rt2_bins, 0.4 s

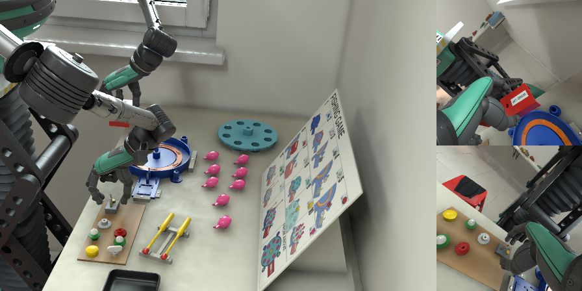R 257 -75 815, 0 0 -100, -100 -7 0, 38, tips 15 21 124, 24 73 125, 6 74 125, -10 40 66, -21 39 60. L 208 167 915, 0 -1 -100, 100 5 0, 47, tips 15 -15 124, 24 -77 125, 6 -77 125, -10 -42 56, -22 -42 51. Base. Camera 597 -1025 1549, -9 86 -51, 99 14 5

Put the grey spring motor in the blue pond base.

0 128 128 120 129 127 127 185 128 131 128 128 122 128 128 124 128 128 128 128 128 128 128 128 128 128 128 128 128 171 128 128 128 128 128 128 128 128 128 128 128 128 128 128 128 128 128 128
